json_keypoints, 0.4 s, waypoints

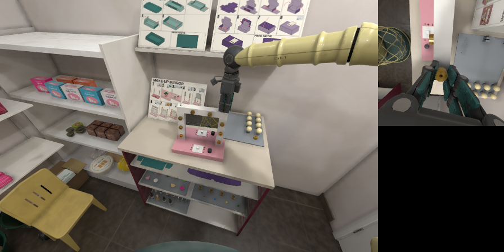R 771 -142 289, 0 1 -100, 90 -43 -1, 22. Base. Camera 135 3 676, 78 4 -63, 5 -100 0
{"arm": {"points": [771.7, -142.3, 408.6, 752.2, -132.6, 288.7, 790.4, -150.7, 288.5]}, "base": [0.0, 0.0, 0.000]}

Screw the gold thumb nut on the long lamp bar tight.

{"arm": {"points": [772.1, -140.9, 409.4, 767.7, -121.9, 289.4, 777.3, -160.3, 289.5]}}
